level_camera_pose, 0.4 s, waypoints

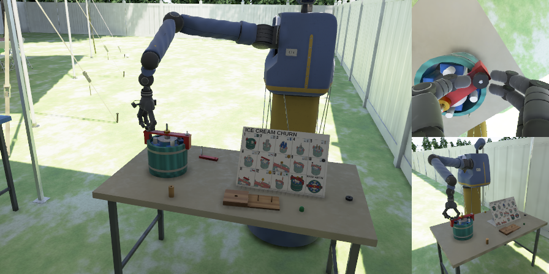R -297 597 1730, -1 100 3, -54 -3 84, 35, tips 0 -30 158, 15 28 160, -15 28 160. Base. Camera 822, 0 35 94, 100 -1 0
R426649683499600503446497584035t500500500i500500500m500500500 B500500500

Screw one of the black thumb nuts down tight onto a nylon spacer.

R426649683499600503447497585024t500503501i500492501m500492500
